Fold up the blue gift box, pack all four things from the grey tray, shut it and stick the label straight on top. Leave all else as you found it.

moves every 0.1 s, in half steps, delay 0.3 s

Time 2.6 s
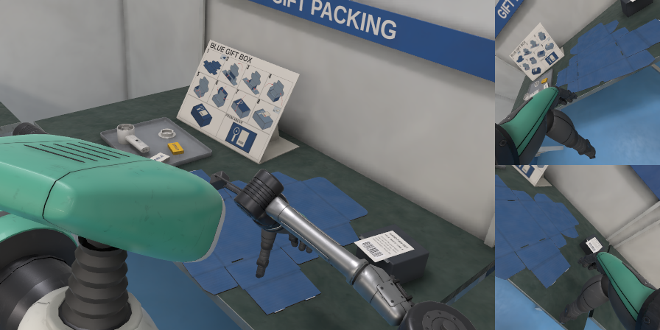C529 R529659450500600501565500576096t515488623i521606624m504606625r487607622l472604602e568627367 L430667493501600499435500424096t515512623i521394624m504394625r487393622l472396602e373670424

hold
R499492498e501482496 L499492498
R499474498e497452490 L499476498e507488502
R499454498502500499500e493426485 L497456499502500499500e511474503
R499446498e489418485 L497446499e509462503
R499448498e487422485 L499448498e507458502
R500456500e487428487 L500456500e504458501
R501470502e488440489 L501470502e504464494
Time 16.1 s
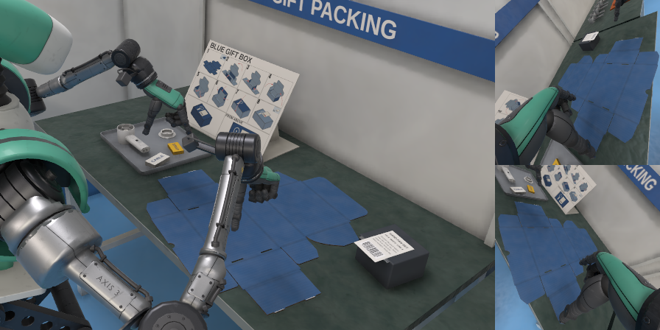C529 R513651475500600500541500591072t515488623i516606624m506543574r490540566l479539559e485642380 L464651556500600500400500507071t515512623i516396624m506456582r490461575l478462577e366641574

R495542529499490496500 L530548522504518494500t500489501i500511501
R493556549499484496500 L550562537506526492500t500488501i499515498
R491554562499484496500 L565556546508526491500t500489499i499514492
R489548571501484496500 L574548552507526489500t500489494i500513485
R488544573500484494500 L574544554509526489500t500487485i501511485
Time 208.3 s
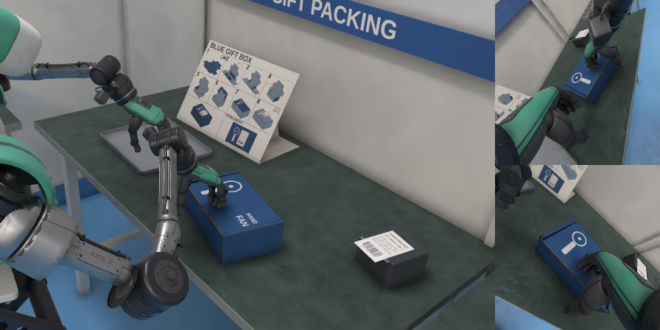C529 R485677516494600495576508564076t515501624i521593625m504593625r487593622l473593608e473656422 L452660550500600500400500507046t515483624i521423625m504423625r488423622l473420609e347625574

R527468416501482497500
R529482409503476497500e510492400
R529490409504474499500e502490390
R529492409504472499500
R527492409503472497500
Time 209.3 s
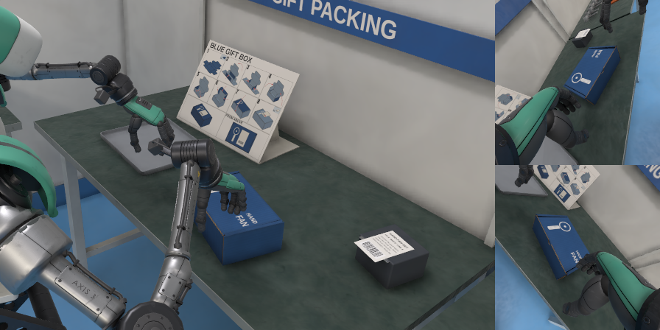C529 R497661480499600498551502586077t515501624i521593625m504593625r487593622l473593608e475649384 L452660550500600500400500507046t515483624i521423625m504423625r488423622l473420609e347625574

hold
hold
hold
hold
R499502498
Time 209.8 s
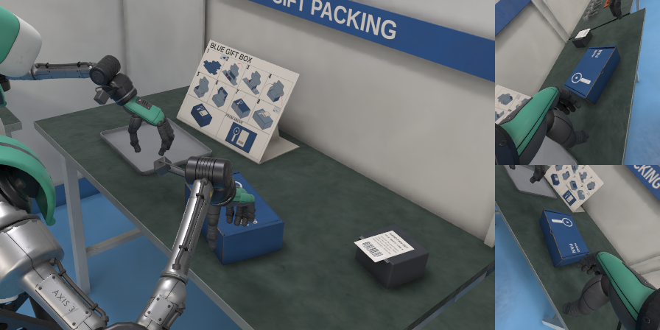C529 R501660468500600500540500592077t515501624i521593625m504593625r487593622l473593608e471643371 L452660550500600500400500507046t515483624i521423625m504423625r488423622l473420609e347625574

R499504498
hold
hold
hold
B502498505
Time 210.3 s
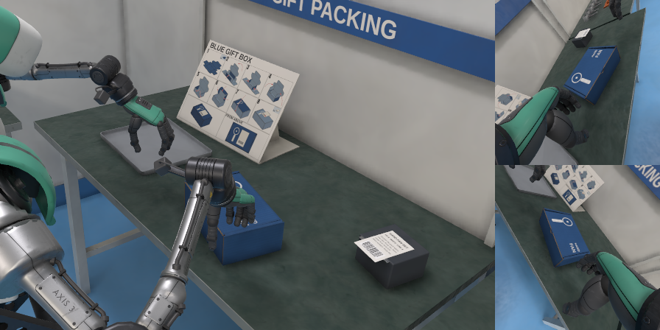C529 R501660468500600500541500591077t515501624i521593625m504593625r487593622l473593608e471643371 L452660550500600500400500507046t515483624i521423625m504423625r488423622l473420609e347625574

B509494519
R502500499 B517490536
B523488547
B522488545
B515491532
hold
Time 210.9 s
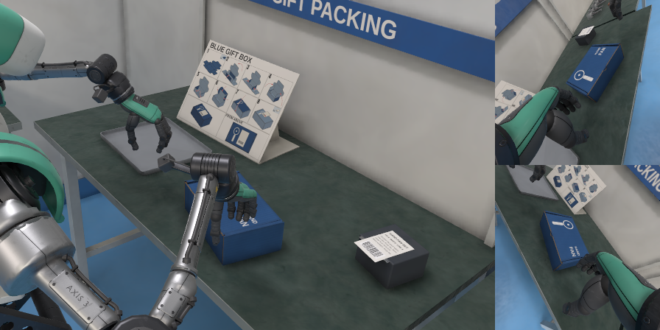C529 R503660474500600500536500593077t515501624i521593625m504593625r487593622l473593608e479643376 L450659553500600500400500502046t515483624i521423625m504423625r488423622l473420609e345625572

hold
hold
hold
hold
hold
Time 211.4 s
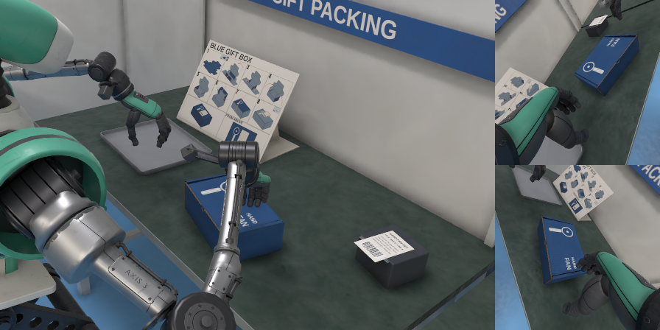C529 R509660487500600500527500596077t515501624i521593625m504593625r487593622l473593608e493643386 L449660560500600500400500492046t515483624i521423625m504423625r488423622l473420609e341625569

hold
hold
hold
hold
R523500495510510493500t500501500i500498500m500499500r500499500l500498501
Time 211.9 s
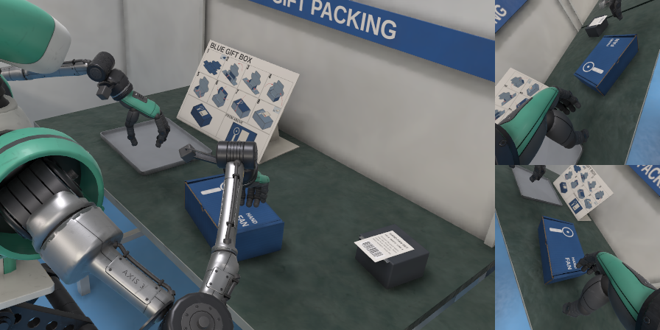C529 R509660486500600500527500596077t515501624i521593625m504593625r487593622l473593608e492643385 L449660560500600500400500492046t515483624i521423625m504423625r488423622l473420609e341625569

R547500489518520484500t500506500i500493500m500493500r500494500l500493502
R556500486523524480500t500512500i500488500m500488500r500488500l500488501
R555500487523524480500t500511500i500488500m500488500r500488500l500488501
R555502489523522480500t500511500i500488500m500488500r500488500l500490500
R555502489523522480500t500510500i500488500m500488500r500488500l500489500
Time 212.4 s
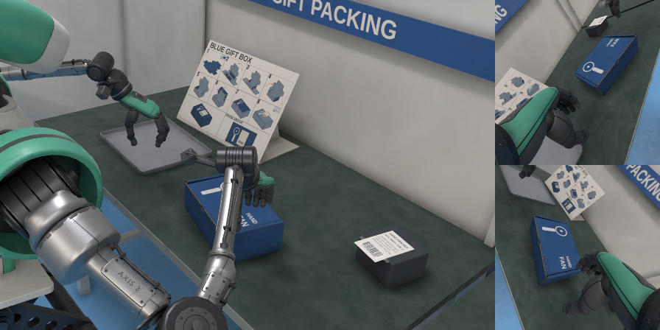C529 R512660486504600504532495595076t515501624i521592625m504593625r487593622l473592608e491642381 L448660560500600500400500493046t515483624i521423625m504423625r488423622l473420609e341625569

R557506488523524480500t500510500i500488500m500488500r500488500l500490500
R555508489523524480500t500510500i500495500m500495500r500495500l500497500
R553510489523524480500t500503500i500496500m500495500r500495500l500497500
R553514489523524480500t500504500
R554518491523524480500m500499500
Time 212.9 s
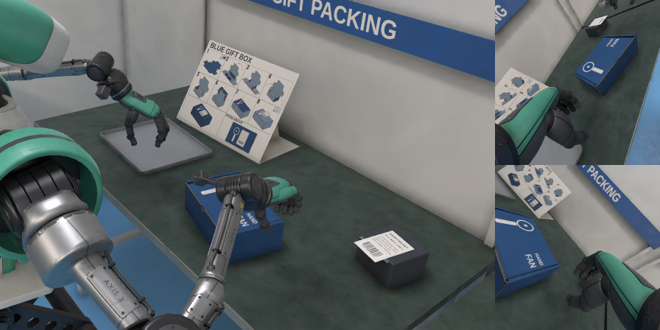C529 R529661483526594524549466581037t515519625i521571625m504572625r487572622l473572610e484642372 L448660560500600500400500492046t515483624i521423625m504423625r488423622l473420609e341625569

R554520491522524478500t501509498i500495499m500498499
R554522491522526478500t500502500i500499500m500499500
R551524490523526480500
R550526492523524480500
R553528494522524478500i500501500
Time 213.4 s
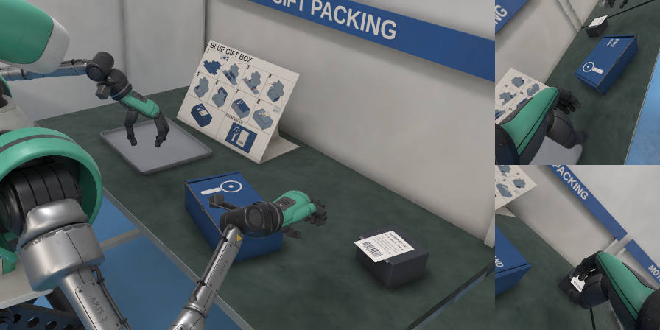C529 R545664481548581535556442559025t515527624i521566625m504567625r487567622l473569610e473657374 L448660560500600500400500492046t515483624i521423625m504423625r488423622l473420609e341625569

R556534497523522480500
R558540502520520483500
R563556513511512488500
R566564521503506495500
R543544516
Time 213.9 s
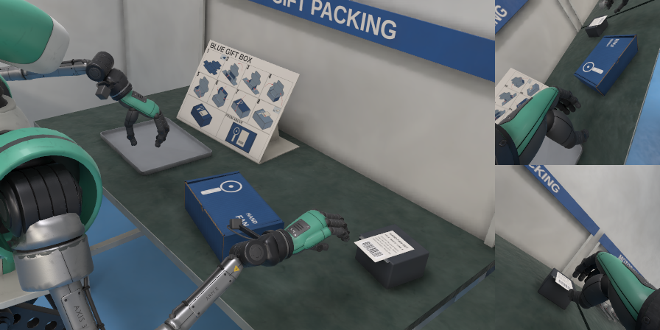C529 R558670479567564537554424535024t515527625i521566625m504566625r487567622l473569610e456677394 L448660560500600500400500492046t515483624i521423625m504423625r488423622l473420609e341625569

R516514505
R502498499500500500500
hold
hold
hold
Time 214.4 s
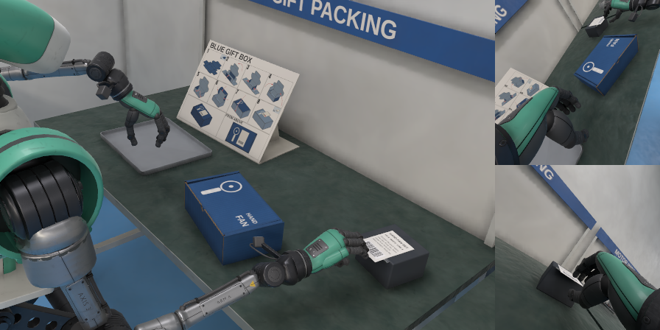C529 R572682483573558536552418526024t515527625i521566625m504566625r487567622l473569610e454681412 L448660560500600500400500493046t515483624i521423625m504423625r488423622l473420609e341625569

hold
hold
R500496500
hold
hold
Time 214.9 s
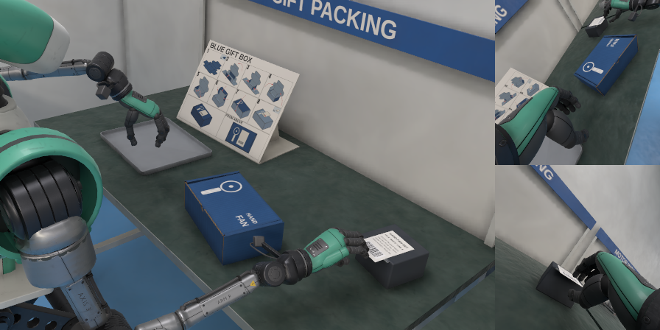C529 R572682483573558536552418526024t515527625i521566625m504566625r487567622l473569610e454681412 L448660560500600500400500492046t515483624i521423625m504423625r488423622l473420609e341625569

hold
R517500507
R535500516
R542500520
R539502517
R525500511
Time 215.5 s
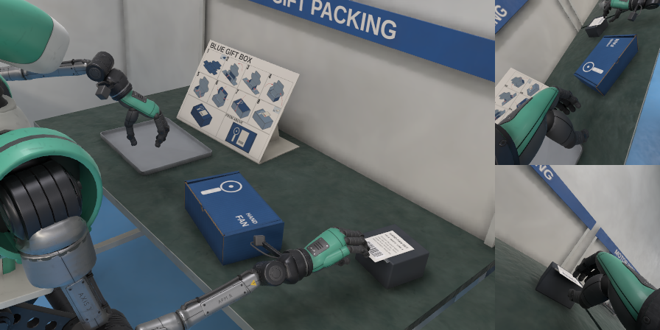C529 R573682483573558536552418525024t515527625i521566625m504566625r487567622l473569610e456681413 L448660560500600500400500492046t515483624i521423625m504423625r488423622l473420609e341625569

hold
hold
hold
hold
hold
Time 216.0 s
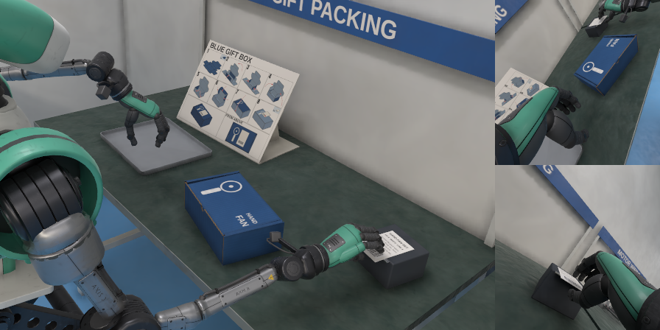C529 R581682487573558537552418526024t515527625i521566625m504566625r487567622l473569610e462678418 L448660560500600500400500492046t515483624i521423625m504423625r488423622l473420609e341625569

hold
R499500498
hold
R500500500
hold
R500500500
Rt500506500i500496500m500495500r500494500l500495500
hold
Rt500506500i500495500m500495500r500494500l500495500
Rt500505500i500495500m500495500r500494500l500494500
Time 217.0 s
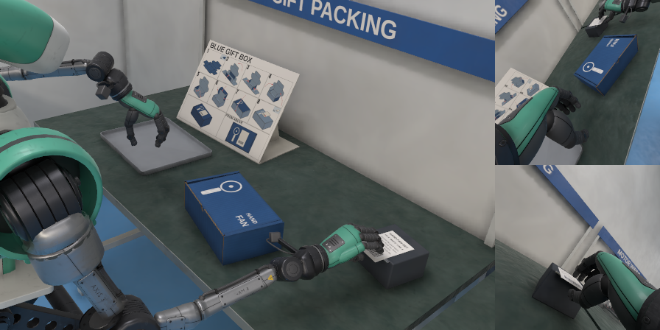C529 R581682487573558537552418526024t515527625i521566625m504566625r487567622l473569610e462678418 L448660560500600500400500492046t515483624i521423625m504423625r488423622l473420609e341625569

Rt500505500i500495500m500495500r500494500l500494500
Rt500505500i500495500m500495500r500494500l500494500
Rt500505500i500495500m500495500r500494500l500494500
Rt500505500i500495500m500495500r500495500l500494500
Rt500505500i500495500m500497500
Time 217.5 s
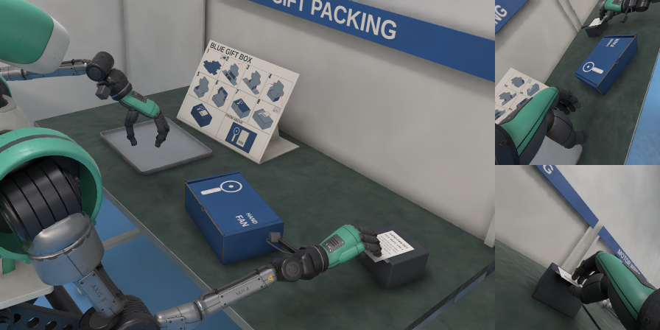C529 R581682487573558537552418526007t515536625i521558625m504558625r487556622l473559610e462678418 L448660560500600500400500492046t515483624i521423625m504423625r488423622l473420609e341625569

Rt500506498i500498499l500496499
Rt501514495i500495498m501497498r501497499
Rt502521491i500492496m501494497r501496498
Rt502522491i499490496m501493496
Rm500492496
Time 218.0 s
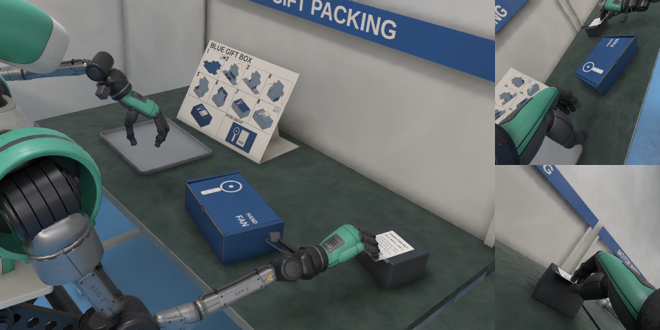C529 R581682487573557537551418526001t515538625i521554626m503555626r487552622l473552609e462678418 L448660560500600500400500492046t515483624i521423625m504423625r488423622l473420609e341625569

Ri499490496
hold
hold
R497488497
R492470496
R486458494
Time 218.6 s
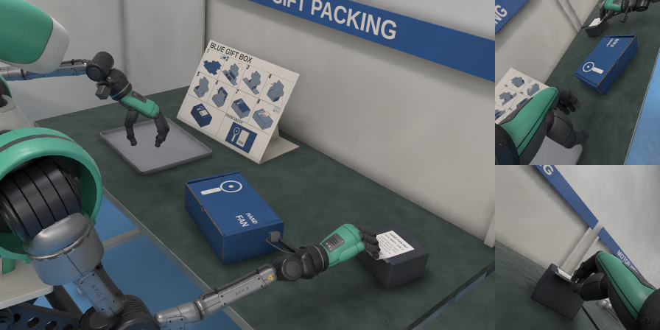C529 R581681487574557537551418526000t515541624i521554625m503555626r487552622l473551609e462678418 L448660560500600500400500492046t515483624i521423625m504423625r488423622l473420609e341625569

R485454492t502517493i499489495
R486440494
R487424494
R486412494
R487414494
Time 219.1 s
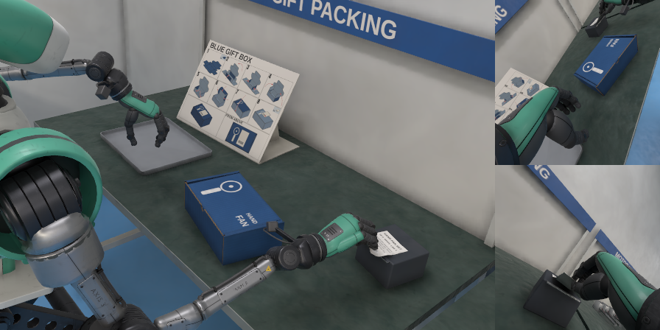C529 R578673486573558536552418526000t515543624i521554625m503553625r488548621l473551609e463678413 L448660560500600500400500493046t515483624i521423625m504423625r488423622l473420609e341625569

R491444497
hold
R500498500
hold
hold
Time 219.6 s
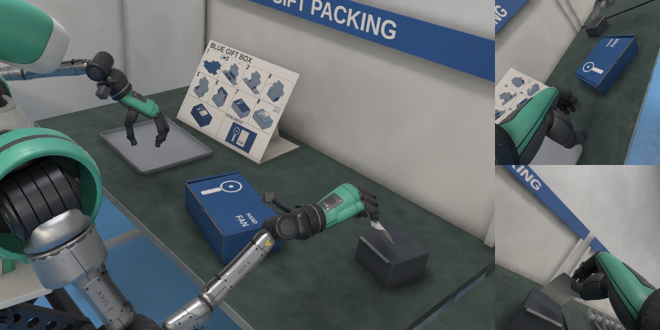C529 R575655484573558536552418526000t515543624i521554625m503553625r488548621l473551609e470674404 L448660560500600500400500492046t515483624i521423625m504423625r488423622l473420609e341625569

hold
B500503497
B498510487
B496521472
B495532458
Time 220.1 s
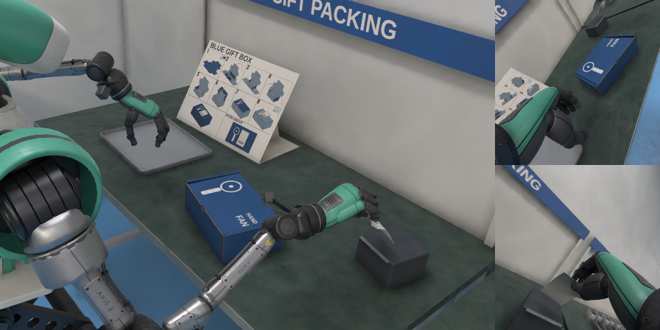C529 R576654484573558537552418525000t515543624i521554625m503553625r488548621l473551609e470674404 L448660560500600500400500493046t515483624i521423625m504423625r488423622l473420609e341625569

B494540448
B493546440
Rt501516494i499488495m501494497 B493550435
B494551434
B494548437
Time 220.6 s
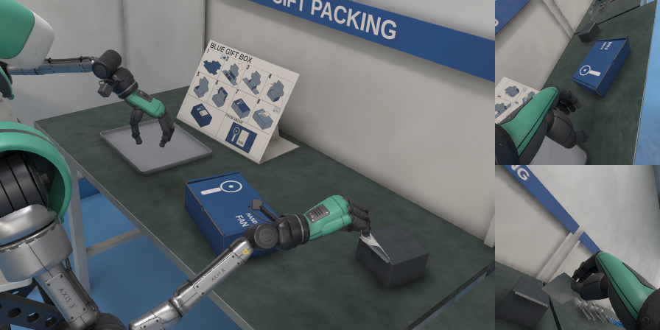C529 R567654469577558526555418518000t515543624i521554625m503553625r488548621l473551609e455674404 L451660561500600500400500506046t515483624i521423625m504423625r488423622l473420609e345625582

B494543444
B495535453
B496526465
B497515479
hold
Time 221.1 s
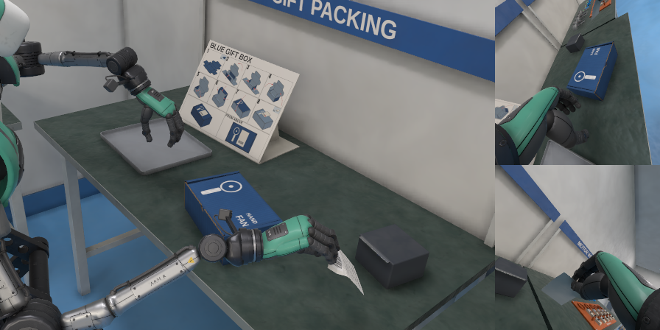C529 R551654449581557510557418507000t515543624i520554625m504553625r488548621l473551609e424674409 L457660563500600500404500527046t515483624i521423625m504423625r488423622l473420609e359625607

hold
hold
hold
hold
R476498542 L509504503499506498500t500502500i500498500m500499500r500498500l500499500
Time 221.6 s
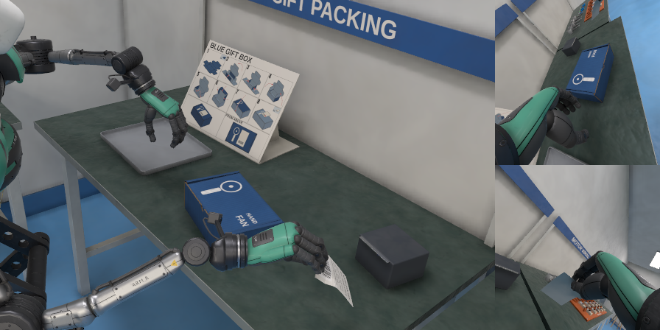C529 R545654443582557504557418503000t515543624i520554625m504553625r488548621l473551609e416674412 L459660563500600500406500533046t515483624i521423625m504423625r488423622l473420609e364625614

R452498579 L520506502499510498500t500507500i500493500m500493500r500493500l500494500
R440500595500494500500 L524508503499512498500t500509500i500492500m500491500r500491500
R443498596499488498500 L525508505499512498500
R444500594501484497500 L525508505497512499500i500497500l501498500
R443500592502484499500e474510517 L524508503497512499500l500498500
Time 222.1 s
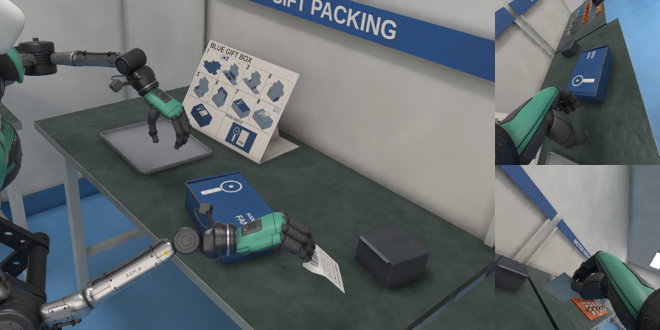C529 R538654453582558504557418503000t515543624i520554625m504553625r488548621l473551609e413677417 L462661563501600500407501538053t515487624i521419625m504419625r488418622l472416609e365627614

R442498592500482500500e477508514 L524508503499514496500l500498500
R442498592499482498500e478508518 L525508505499514496500
R444500594501482497500e486506509 L525508505499512496500
R444500594501480497500e494502502 L525508505499512498500
R443500592500480500500e496502506 L524508503499512498500
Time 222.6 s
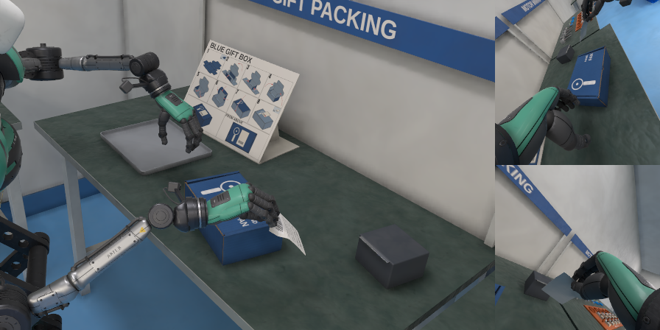C529 R524654475581557515556418510000t515543624i520554625m504553625r488548621l473551609e405681424 L468663564502600498412503547063t515492624i521414625m504414625r488413622l473412609e370630612

R443500592500482500500e503500503 L524508503499512498500
R444498594501482497500e506500506 L524508503499512496500
R448502592501482497500e514498506 L525508505499512496500
R473508591500486500500e533494517 L525508505497512499500
R499512582500492500500e549488522 L522506503499512498500
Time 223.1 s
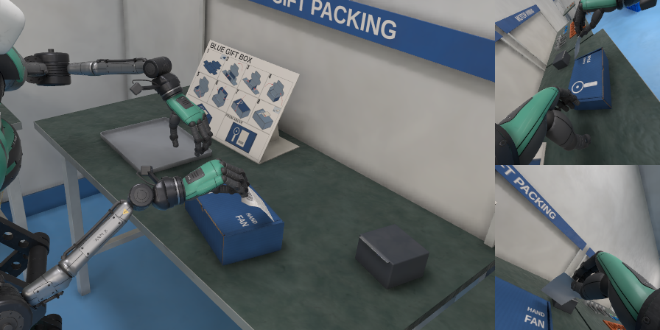C529 R509654501578555528552417519000t515543624i520554625m504553625r488548621l473551609e403682427 L474665565504600497418505557064t515493624i521414625m504414625r488413622l472412609e376633610

R508510550e537490516 L515504501
R504504518e516496503 L504502501500502500500
hold
L498498501
hold
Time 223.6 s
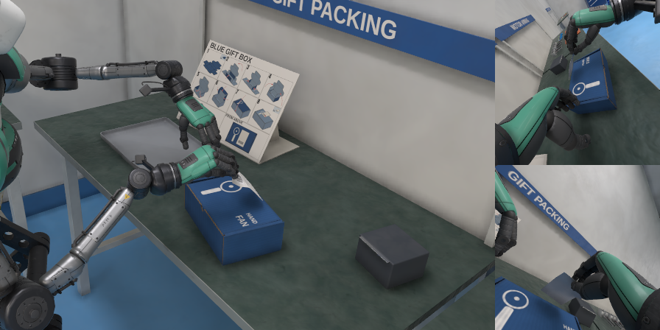C529 R503656522576554536549416523000t515543624i520554625m504553625r488548621l473551609e410680432 L480667566505600495424507565064t515493624i521414625m504414625r488413622l472412609e381635608

Rt501515494i500487495
R501500497 L501500497
hold
R501498497
hold
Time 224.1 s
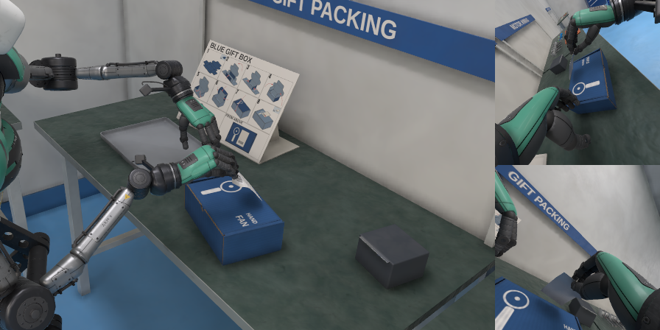C529 R503656522576554536549416523000t515543624i521554625m504553625r488548621l473551609e411680431 L480667566505600495424507565064t515493624i521414625m504414625r488413622l472412609e381635608

hold
hold
R501512502497500499500
R503524503495500497500
R503524501495500497500
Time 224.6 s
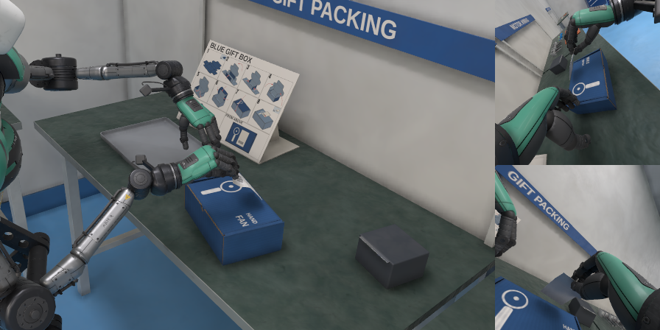C529 R503656522576554536549416523000t515543624i522553625m504553625r488548621l473551609e411680431 L480667566505600495424507565064t515493624i521414625m504414625r488413622l472412609e381635608

R500516500
R492516496
R486520494
R480526492501500497500e480504483
R478532490e477504480 L504498494
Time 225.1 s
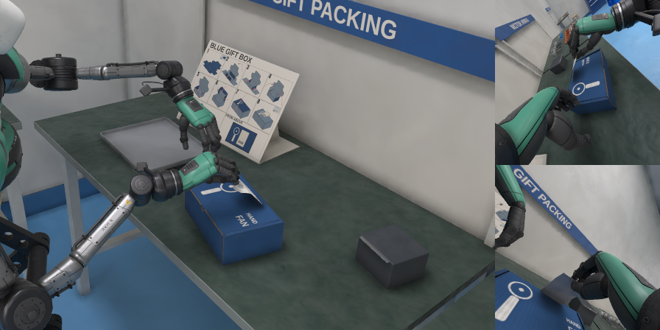C529 R504661522577554534548416526000t515543624i522553625m504553625r488548621l473551609e409680431 L480667566505600495424507565064t515493624i521414625m504414625r488413622l472412609e381635608

R480536490501500497500e477502480 L531500471503504503500
R480536492e475504487 L559502443506508506500
R485540492501500497500e473504494 L575502427507508510500
R489540493 L575502427507508510500
R492524496 L573500428509508508500
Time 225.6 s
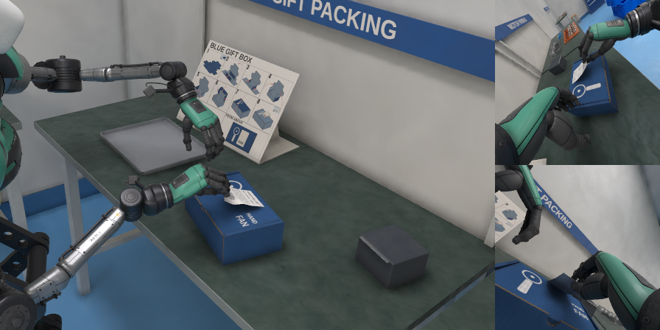C529 R498669520578553534546415525000t515543624i522553625m504553625r488548621l473551609e404681428 L484667562503600496426505567064t515493624i521414625m504414625r488413622l472412609e385636606

L571502427509508508500
R500500500 L565510422509510508500
L555520423508510506500
L533528441506506504500
L514532464503502503500
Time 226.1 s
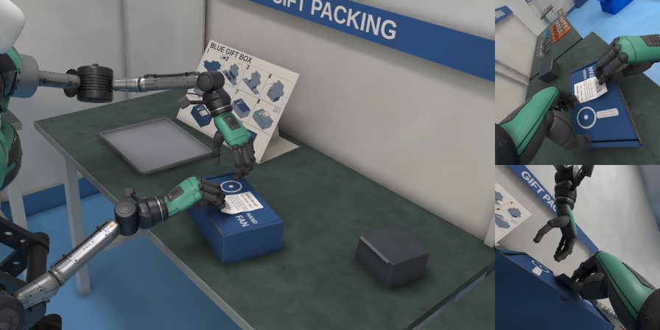C529 R496675519578552535545414525000t515543624i522553625m504553625r488549621l473551609e399682427 L503668543494600504431493572064t515493624i521414625m504414625r488413622l472412609e411634588

L502532487
L499528496
Rt501515494i498487494r500498499 L500522500
L498520501
hold
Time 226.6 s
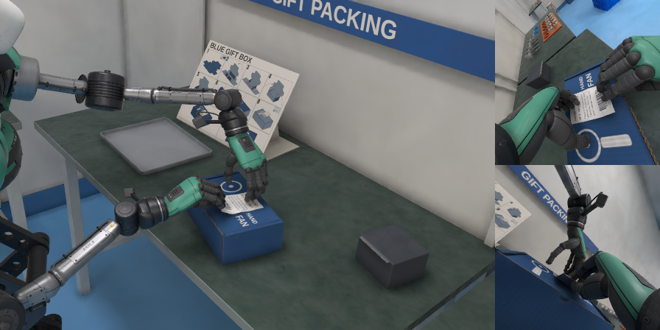C529 R496675519578552535546414525000t515543624i522553625m504553625r488549621l473551609e399682427 L509676532490599508434488574064t515493624i521414625m504414625r488413622l472412609e421632573

hold
Rt501512496i499491496m500496498 Lm501497501
Rt500504499i500497499m500499500r500499500 Li500498500
Rt500499500i500501500m500501500r500501500 Lm501496502
Rt500499500i500502500r500502500l500502500
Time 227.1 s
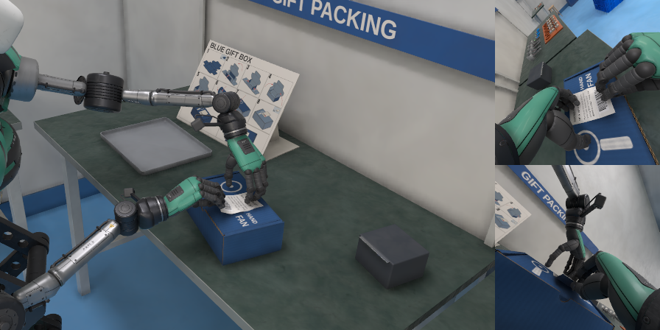C529 R496675519578552535545414525000t515542624i521553625m504553625r488548621l473551609e399682427 L510676532492599506434490575062t515493624i521415625m504416624r488413622l472412609e420633573

Rt500498500i500502500m500502500r500503500l500503500 Lm501496502
Rt500498500i500502500m500503500r500503500l500504500 Lm501495502
Rt500493500i500506500m500506500r500508500l500506500 Li499497500
Rt500488499i500509500m500508500r500512501l499511500 Lm501494502
Rt500488499i500507500m500507500
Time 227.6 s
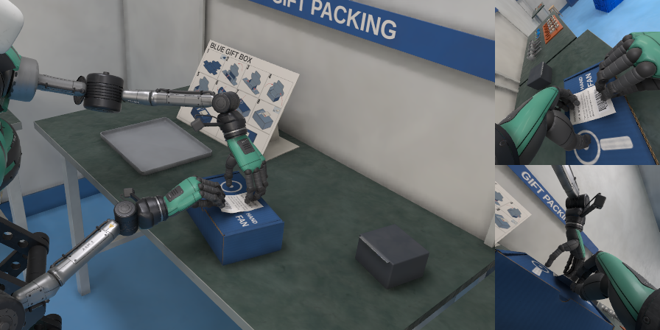C529 R496675519578552535546414525000t515540625i520555625m504555625r488551621l473553609e399682427 L510676532493600507434490574062t515493624i521415625m504416624r488413622l472412609e420634574

Rt500490499r500507501l500508500
Rt500493499 Lm501493503
Li500498501m500493503
Rt499495500 Lm500492503
R490500495t499496501
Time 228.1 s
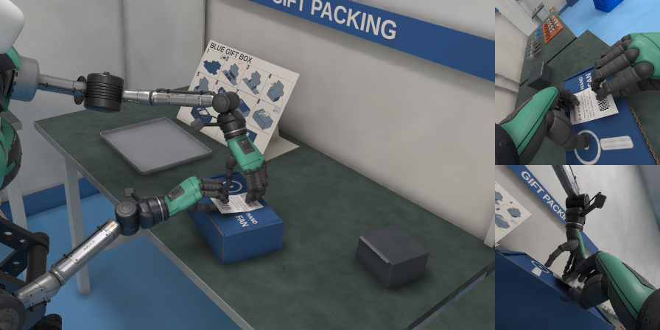C529 R497675519578551535545414524019t515529623i521563625m504564625r488563622l472565609e399682427 L510676532493600506434490575063t515493624i521414625m504416624r488413622l472412609e420634574

R482498491 Lm500491502
R475498489t499497501
R473496488t499498501 L497520505504500505500i500501499
R472496486t499500501 Lm499492502
R473498488
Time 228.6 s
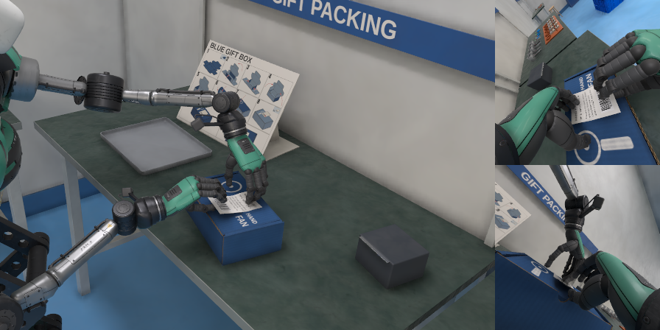C529 R495674518578552535545414524022t515526624i521563625m504564625r488564622l473566609e398682426 L510676532493600506434490575064t515493624i521413626m505415625r488413622l472412609e420634574

R483500493t500503500
Rt501504500
hold
hold
Lm499492502
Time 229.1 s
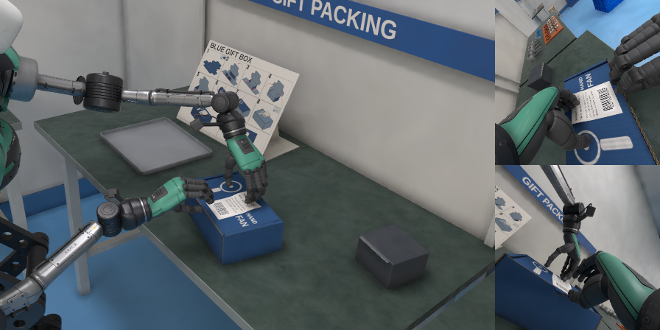C529 R488673515578552535545414524022t514527625i521563625m504564625r488564622l473566609e392682422 L509676532493600507434490575064t515493624i521414625m504414625r488413622l472412609e420634574

hold
hold
R504502501
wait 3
R504480473495494510500t500495500i500506500m500505500r500506500l500506500e531486452
R502458447492486520500t500489500i500511500m500511500r500511500l500511500e563464402
R507452430487482525500t500484499i500516500m500516500r500515500l500516500e584436376 L492520501
R520458420486480528500t500482499i500517500m500518500r500516500l500517500e592408369 L479520494
R534462416485478530500t500482500i500518500m500518500r500518500l500517499 L467520488e484510522
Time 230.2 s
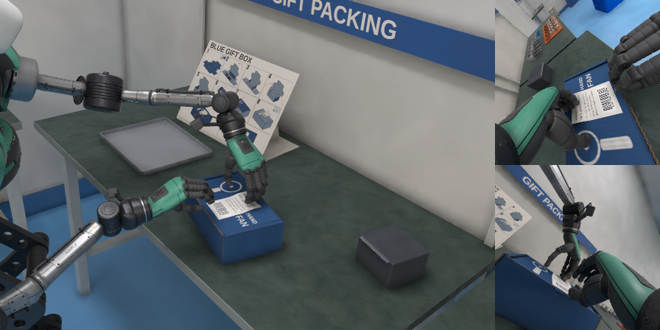C529 R488672513577554535547416526021t515529625i521565625m504565625r488565622l473567609e395681418 L509676532493600506434491575064t515493624i521414625m504413625r488413622l472412609e420634574

R539466414485476532500t500485500i500515500m500514500r500515500l500513498 L459520484
R532470431490482526500 L455520483m502497502
R517484463 L455520483m502500501
L457520483m503502501
L457520484m503503501
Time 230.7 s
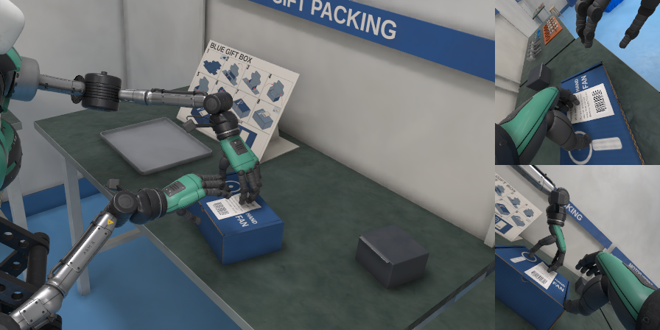C529 R493662493554575539558433546071t515504625i521590625m504590625r487590622l473593608e417655386 L505676530494600507434491574067t515493624i521414625m501409626r488413622l472412609e417635578

L457518484m503504501
L457518483m504505501
L465506488m504505501
L479486494m503505502
L491454505
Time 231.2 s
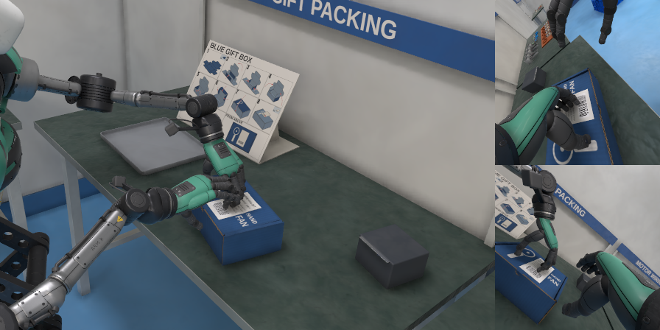C529 R495659488548578539561438550079t515500624i521594625m504594625r487594622l473594607e420646381 L495677525494600507434491574066t515493624i521414625m502409625r488413622l472412609e412638583

L492420515501500502500m499501500
L478420536497494499500e484468537
L463446567496488495500m499499498
R498500501498500501500 L451470589494484494500m499499499
L447480595493482492500
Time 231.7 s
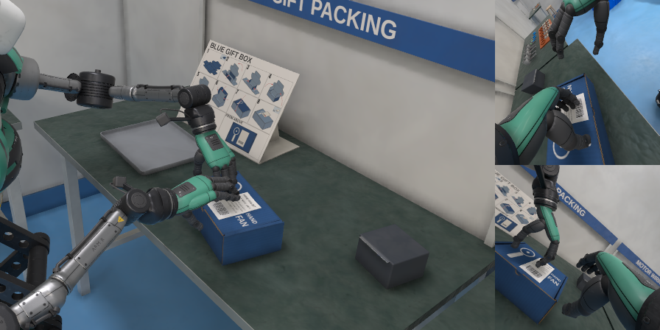C529 R495660488548578539561438550079t515500624i521594625m504594625r487594622l473594607e420646381 L490668525491599508434488574063t515493624i521414625m506415627r488413622l472412609e411636586

L447482595493482492500
L446484593496482493500
L458488572496486495500
L478494536
hold
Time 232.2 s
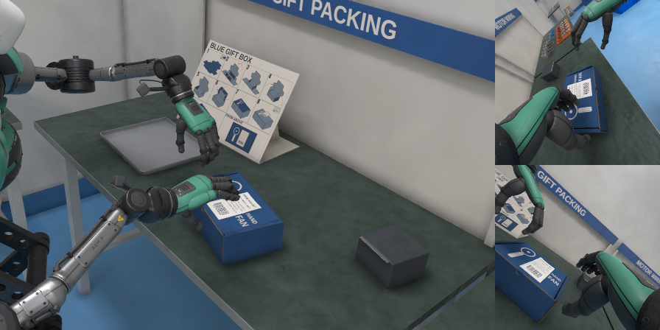C529 R495660488548579539561439550079t515500624i521594625m504594625r487594622l473594607e420646381 L478659546498600502424497565064t515493624i521414625m504414625r488413622l472412609e392633603

hold
hold
hold
hold
R496498501
